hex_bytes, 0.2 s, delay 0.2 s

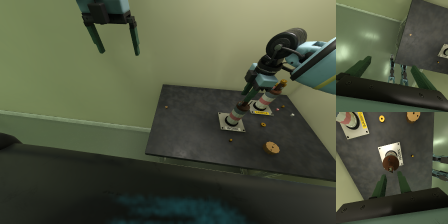R 344 343 360, 0 100 0, -13 0 -99, 30. L -159 159 382, 0 100 0, 99 0 -13, 110. Base. Camera 554, 0 79 62, 100 0 0

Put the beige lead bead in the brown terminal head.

6BD7C285F809846627A75800800800800800800000800800800
